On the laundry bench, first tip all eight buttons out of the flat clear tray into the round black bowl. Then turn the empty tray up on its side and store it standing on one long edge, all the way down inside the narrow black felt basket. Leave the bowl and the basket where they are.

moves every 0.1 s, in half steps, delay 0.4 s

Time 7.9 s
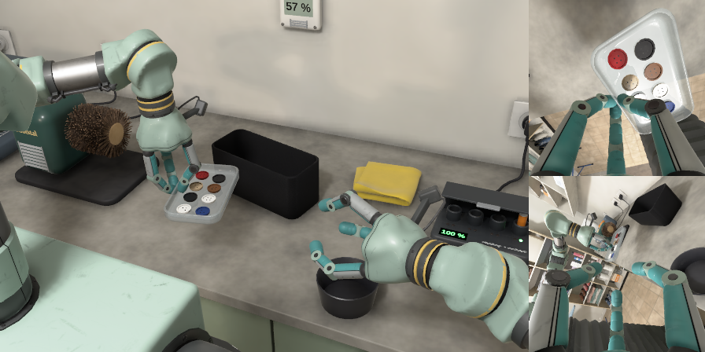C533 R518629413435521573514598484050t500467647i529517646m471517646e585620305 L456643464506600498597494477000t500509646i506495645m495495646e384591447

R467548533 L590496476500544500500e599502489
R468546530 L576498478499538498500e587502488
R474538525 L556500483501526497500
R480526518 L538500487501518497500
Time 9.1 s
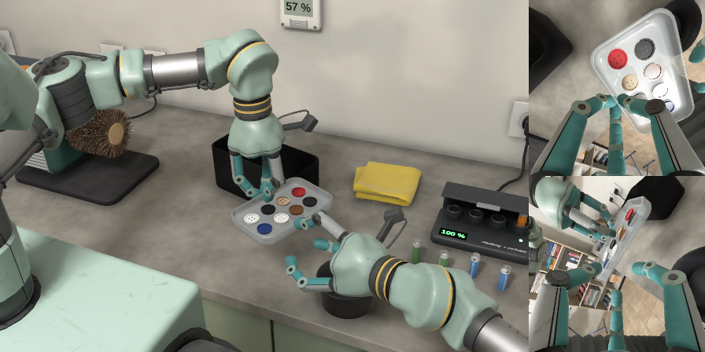C533 R509645423435521573514598484050t500467647i529517646m471517646e581629319 L492643455505600495567493426000t500509646i506495645m495495646e420587445

L495498498
hold
hold
R495496498
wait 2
R485498507
R477502517
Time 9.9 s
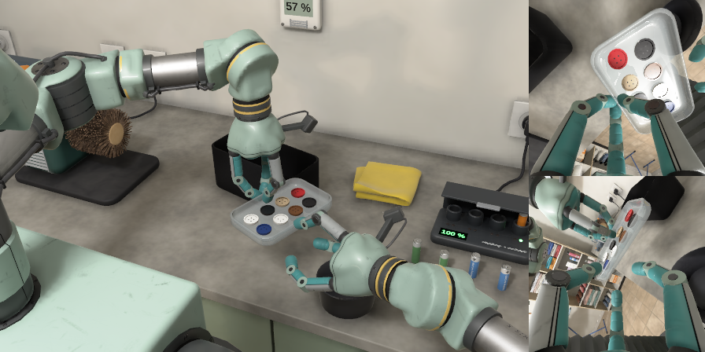C533 R509645423435521573514598484050t500467647i529517646m471517646e581629319 L492643455505600495567493426000t500509646i506495645m495495646e420588445

R463504530
R460504538t500505500i497498500m503498500
R458502537t500506500i496498500m504498500
R462502533t500506500i496498500m504498500
R473500522t500506500i496498500m504498500
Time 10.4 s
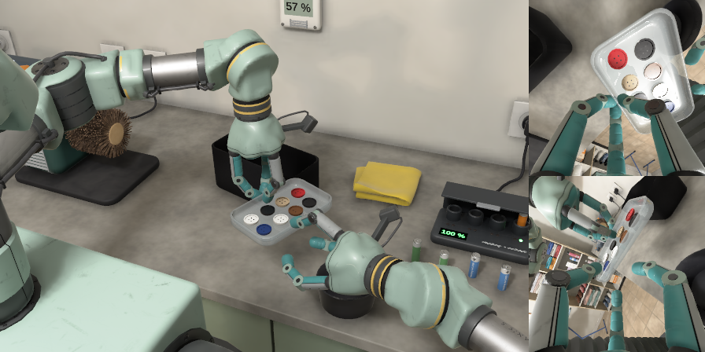C533 R507646425435521573514598484050t500467647i529517646m471517646e581629321 L492643455505600495567493426000t500509646i506495645m495495646e420588445

R482498513t500506500i496498500m504498500 L496496497
Rt500506500i496497500m504498500
Rt500506500i496497500m504498500
Rt500506500i496497500m504497500
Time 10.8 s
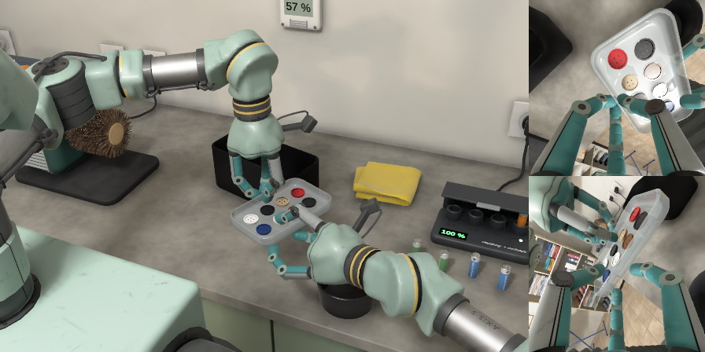C533 R501647432435521573514598484041t500473647i525515646m475515646e578634329 L492643455505600495567493426000t500509646i506495645m495495646e420588445

Rt500506500i496498500m504497500
Rt500506500i496498500m504497500
Rt500506500i496498500m504498500
Rt500506500i496498500m504498500
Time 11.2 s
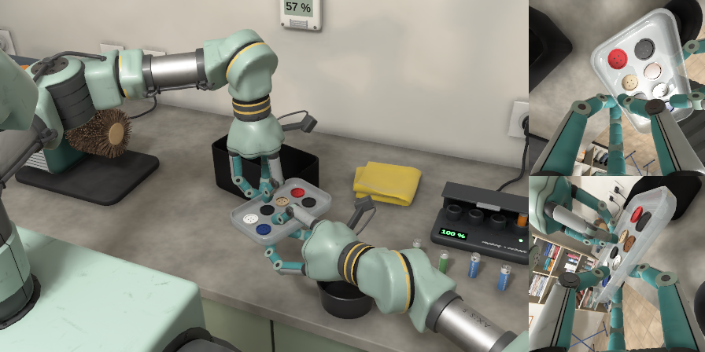C533 R500647433435521573514598484029t500480647i521512647m479512646e576636331 L492643455505600495567493426000t500509646i506495645m495495646e420588445

Rt500506500i496498500m504498500
Rt500502500i496497500m504497500
Rt500500499i495497500m505497500
Ri495496499m506496499
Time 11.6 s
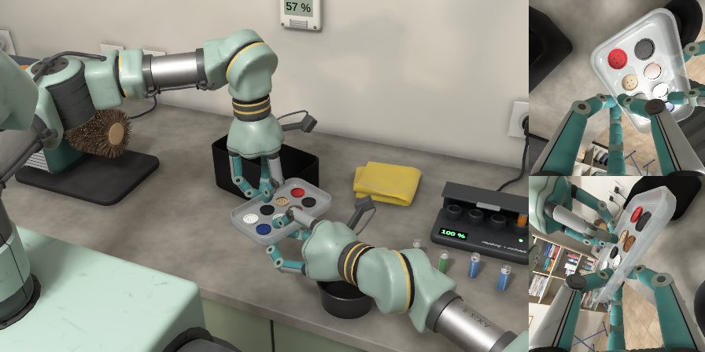C533 R500647433435521573514598484017t500488647i516509647m483509647e576636331 L492643455505600495567493426000t500509646i506495645m495495646e420588445

Ri494496499m506496499
Ri494496499m506496499
Ri494496499m506496499
Ri494496499m506496499
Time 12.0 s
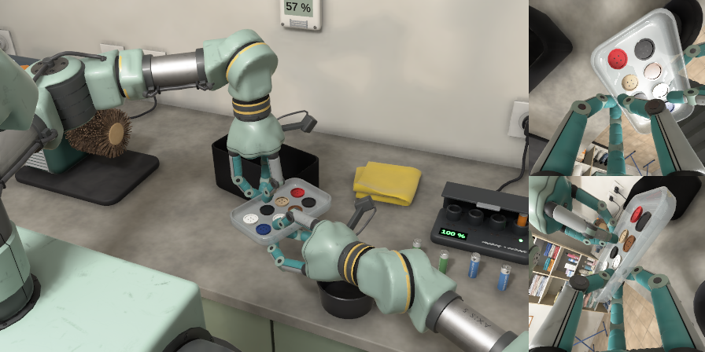C533 R500647433435521573514598484013t500489648i514509648m486509648e576636331 L492643455505600495567493426000t500509646i506495645m495495646e420588445

Ri494495499m506495499 L497498499
Rt500511495i487491492m513491492
Rt500520488i476485480m524485480
Rt500528481i468480468m532480468
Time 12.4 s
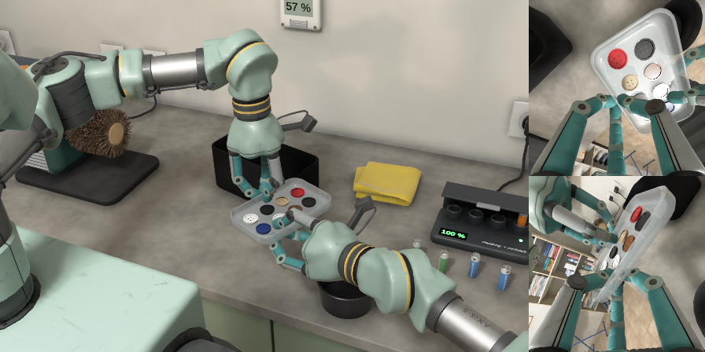C533 R500647433435521573514598484007t500488647i509507648m491507648e576636331 L492643455505600495567493426000t500509646i506495645m495495646e420587445

Ri470480470m530481470
R496498497t500526483 Lt500479487i476515480m524516479
Lt500491496i490506494m510507493
Lt500501500i501500500m499500500
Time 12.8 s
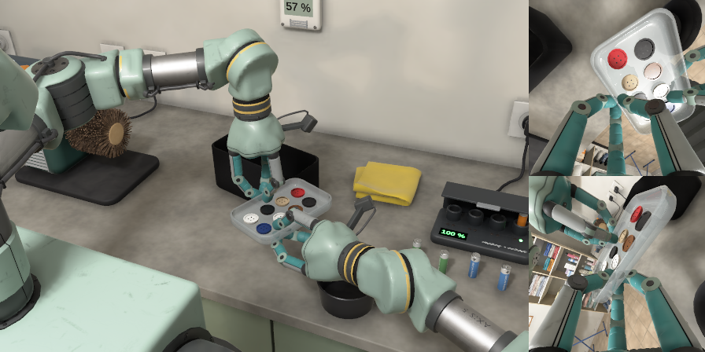C533 R500647433435521573514598484001t500489646i506505647m494505647e576636331 L492643455505600495567493426000t500509646i505495645m495495646e420587445

Lt500502500i502499500m498499500
Lt500503500i503498500m498498500
Lt500503499i503498499m497498499
Lt500509500i508496501m490495500
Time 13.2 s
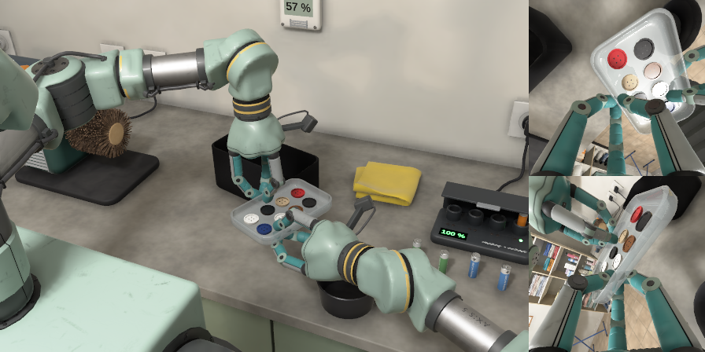C533 R500647433435521573514598484000t500491645i505506646m495505646e576636331 L492643455505600495567493426001t500510646i506495646m495495646e420587445

Lt500510500i508497501
Lt500511500i507497501m492497500
Lm496499500
Lt500505500i502499500
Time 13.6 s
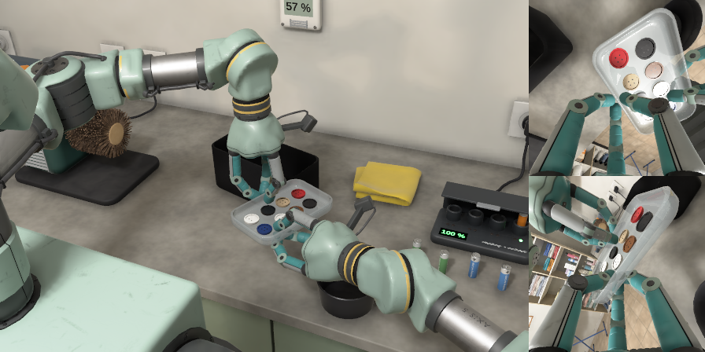C533 R500647433435521573514598484000t500491645i505506646m495505646e576636331 L492643455505600495567493426008t500514646i509493645m492493646e420587445

L496490497t500501500
R496496497 L496480497t500497500
R505496487 L490464502t500496500
R517496475 L479448507t500495500
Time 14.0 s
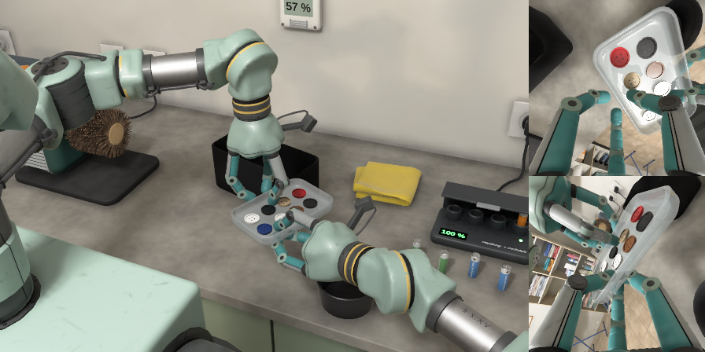C533 R500647433435521573514598484000t500491645i505506646m495505646e576636331 L492643455505600495567493426027t500525646i516490646m483489646e420588445

R534496451 L456432518
R549496435501500502500 L432422529
R553498425494502507500 L409420540
R547500425489502514500 L395424545
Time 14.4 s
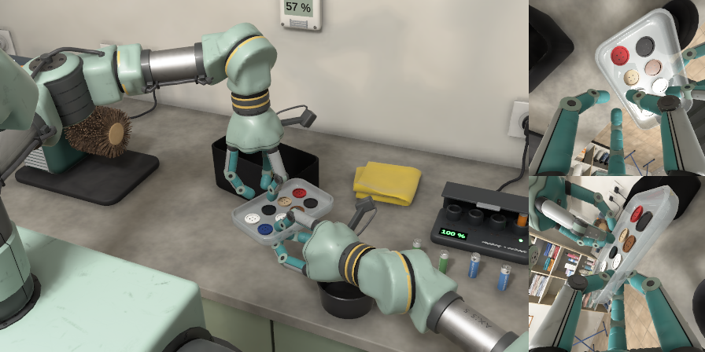C533 R501647432435521573514598484000t500491645i505505646m495505646e577635330 L492640455505600495567493426026t500523646i517489646m483489646e420586445

R533504434480500523500 L392436548
R519506442474498530500 L399448545
R512506450470498536500 L423464534
R509506454469500537500 L448476522
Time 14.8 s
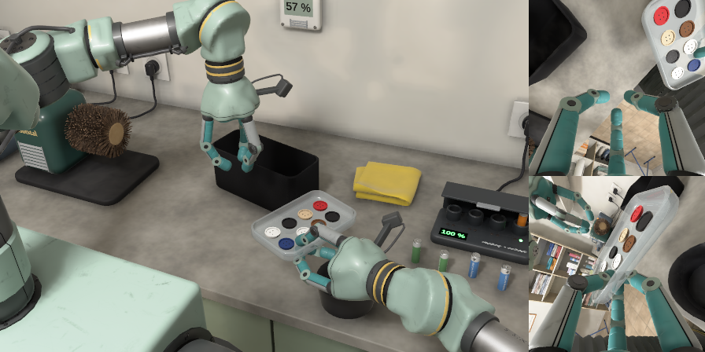C533 R509647421435521573512598483000t500491645i505505646m495505646e581629319 L481627461505600495567493426025t500520646i517489646m483489646e411578445

R509502463469500537500 L474488510
R507496472467500538500
R506488484467500538500
R504482494467500538500
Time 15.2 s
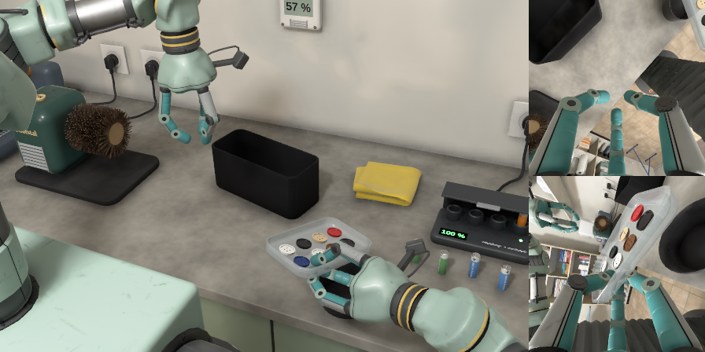C533 R513648411431520570495595468000t500491645i505505646m495505646e581631306 L465619468505600495567493426025t500520646i517489646m483489646e398571444

R503478501468500535500
R503476505468500535500
R503476505468500535500
R506478508469500537500
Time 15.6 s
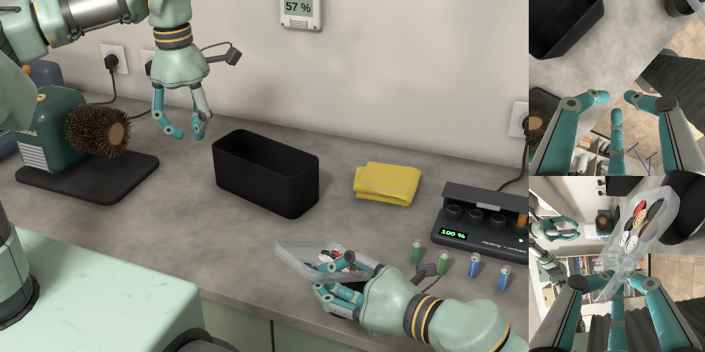C533 R515648407427517566475583451000t500491645i505505646m495505646e581632301 L463618469505600495567493426025t500520646i517489646m483489646e396571444

R511478510469500537500
R514480511469500537500
R516480515469500537500
R517482517468500535500e502496523
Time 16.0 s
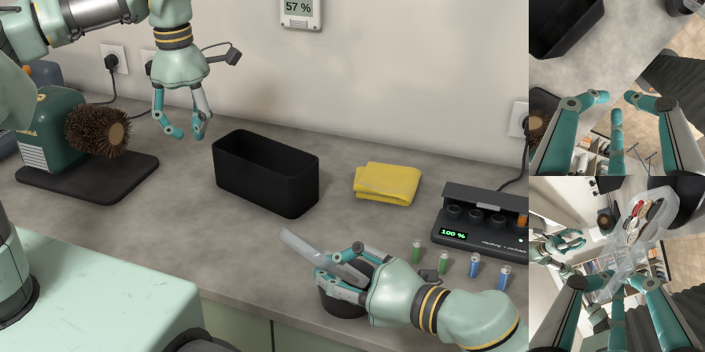C533 R516644408424514563459565436000t500491645i505505646m495505646e581631303 L463618469505600495567493426025t500520646i517489646m483489646e396570444

R517484518470500534500e503496525
R517486517471500531500
R513488514479500525500
R511490508484500518500
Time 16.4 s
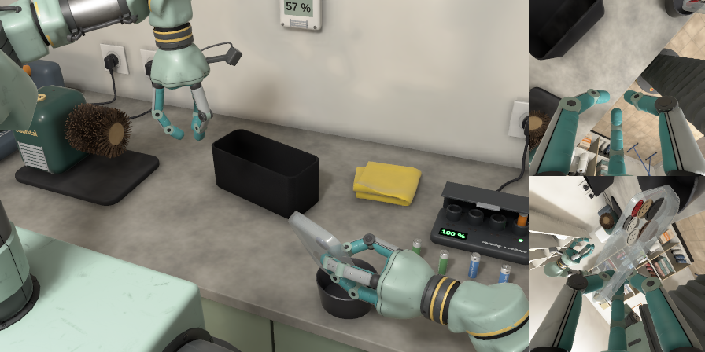C533 R518641410421509561447541426000t500491645i505505646m495505646e581631305 L463618469505600495567493426025t500520646i517489646m483489646e396570444

hold
hold
R497498499
hold
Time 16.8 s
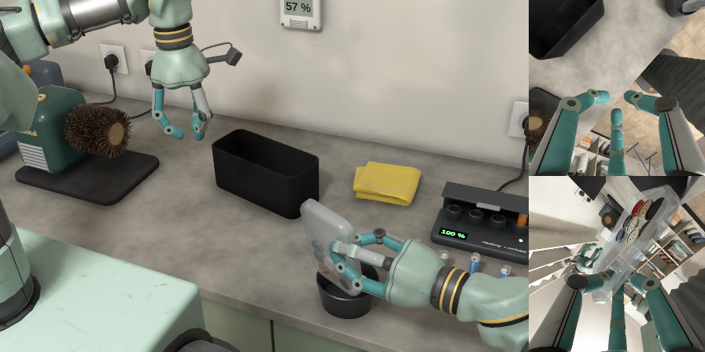C533 R521639413420504560442519421000t500491645i505505646m495505646e582630308 L463618469505600495567493426025t500520646i517489646m483489646e396571444

hold
hold
hold
R499498498
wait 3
R503498501495498504500 Lt500504500i504498500m496498500
R508498507492496511500 Lt500513500i512494500m489494500
R518500514485494520500
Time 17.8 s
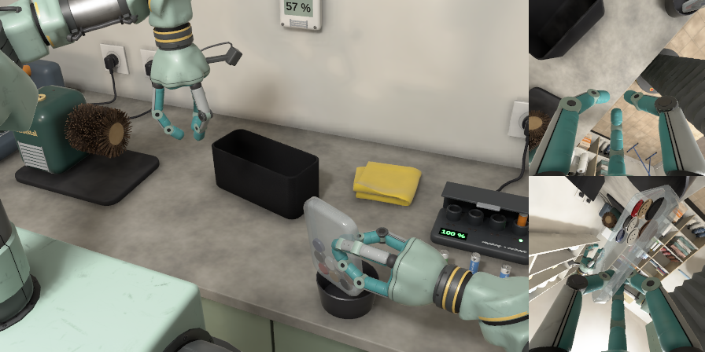C533 R522639413420503560441515421000t500491645i505505646m495505646e581630309 L463618469505600495567493426025t500520646i517489646m483489646e396571444

R525500521480494527500 Li508496500
R530500526473494532500 L498498496497492499500
R531500529470496534500 L502500495493480499500
R530498530467498533500 L506502493488462497500
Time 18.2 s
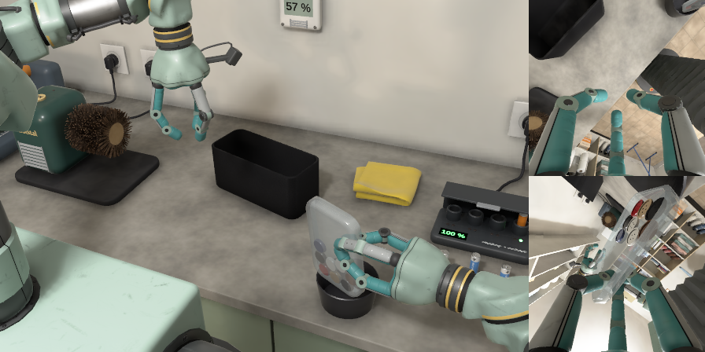C533 R523639414419502559442511419000t500491645i505505646m495505646e581631309 L463618469505600495567493426038t500528646i523486646m477486646e396571444

R529496533463502530500 L509504491482448495500
R524494537461502525500 L511506490479438492500e505538511
R521496541457504522500 L510508489477432493500
R519496542456504520500 L510508489474428492500
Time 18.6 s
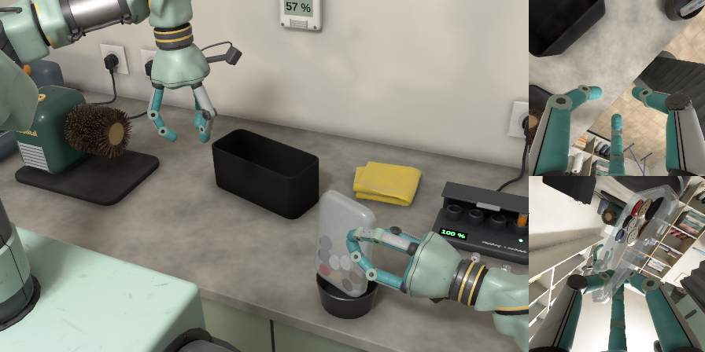C533 R529640419418496556445487418000t500491645i505505646m495505646e580633315 L463618469505600493572491431050t500533646i528484646m472483646e396571444

R519496540457506518500 L512508488475428494500
R516498534463504515500 L512508488473428495500
R513498527470504512500 L513508485471430498500
R506498517479502507500 L511508486467430500500
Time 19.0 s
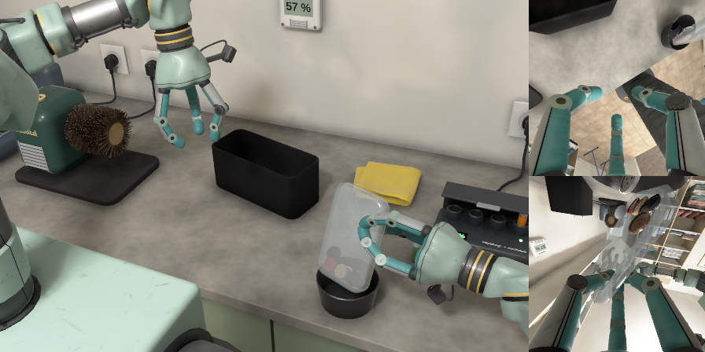C533 R533639425419496558448460425000t500491645i505505646m495505646e580631320 L466619467513598484591482463050t500533646i528484646m472483646e396576445

R502496510 L514510487464432503500
R499498503499502498500 L512510488462432504500
R497498499507500492500 L514510487462432504500
R494498496520500482500 L514508487462432504500
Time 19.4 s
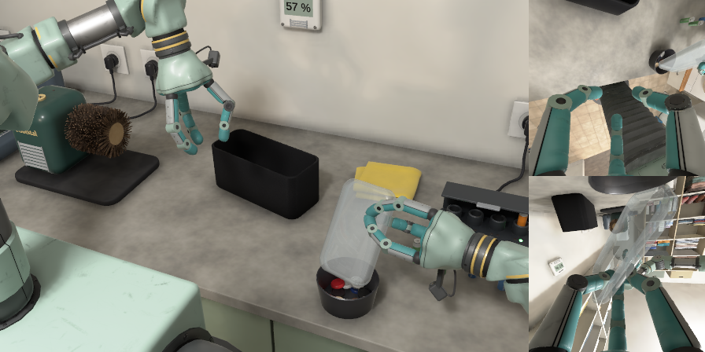C533 R537640431420502560451440437000t500491645i505505646m495505646e581628325 L469621465524594476597477507050t500533646i528484646m472483646e394583447

R489498496530498470500 L513508485460434505500
R480500496543498460500 L511508486458436509500
R473500495551496452500e496508506 L512508488456438510500e507546501
R466498494555496448500 L512508488453440513500
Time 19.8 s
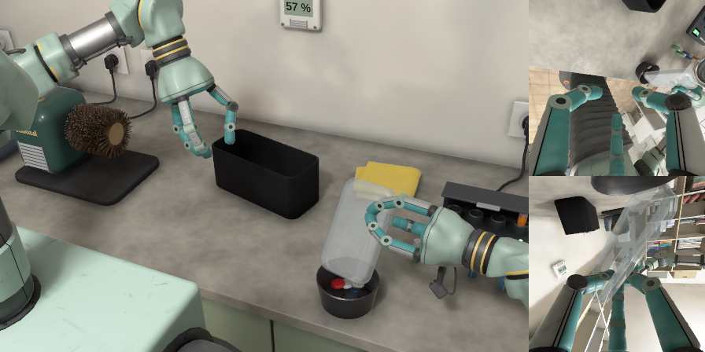C533 R537640432421503561450440438000t500491645i505505646m495505646e581627326 L472623463533589468586486549050t500533646i528484646m472483646e394589447

R461498492557496447500 L514510487451442514500
R458498491557496447500 L514510487449444515500
R456498492557494447500 L514508487449444515500
R452496492555492448500 L514508487449444515500
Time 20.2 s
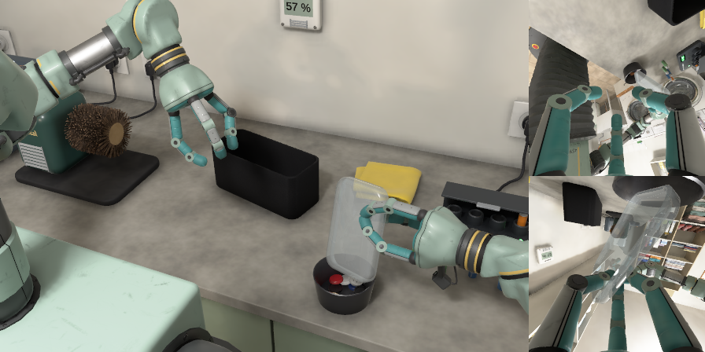C533 R534641432421507561440471425000t500491645i505505646m495505646e581628326 L474624461542582461561506579050t500533646i528484646m472483646e392596448

R449498491555490448500 L514508487449446517500
R445498490555490448500 L514510487445450519500
R446496492555488448500 L514510487443452520500
R445496490555488448500 L514510487441454521500
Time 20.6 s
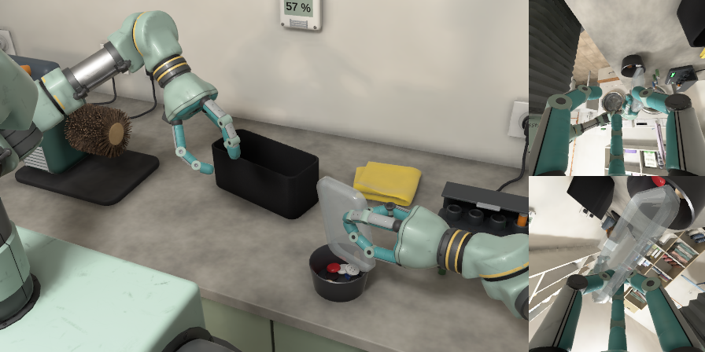C533 R528641431422511562439511421000t500491645i505505646m495505646e581629324 L477626459549574454535532588050t500533646i528484646m472483646e393604448

R445496490555488448500 L514510487442456523500
R444496489555488448500 L513508485442458523500
R445496490555488448500 L513508485444460522500
R445496490554488446500 L511506486451464518500
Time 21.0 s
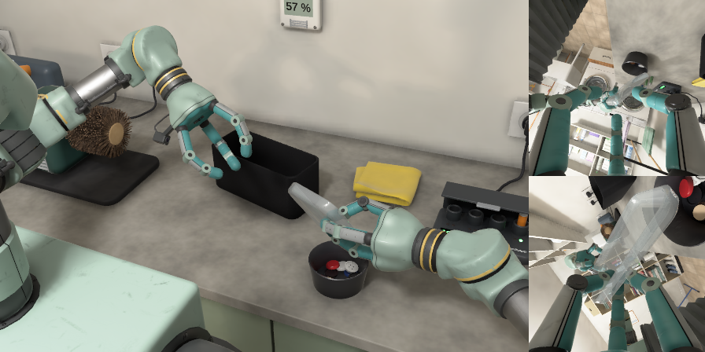C533 R518641430422516561457557430000t500491645i505505646m495505646e580631324 L480628457557563448499564577050t500533646i528484646m472483646e393611447

R445496490553488449500 L508504489460472514500
R448496489549488453500 L506502493475482507500
R456496490542488458500 L500500496486490504500
R468498493529492469500e502482519
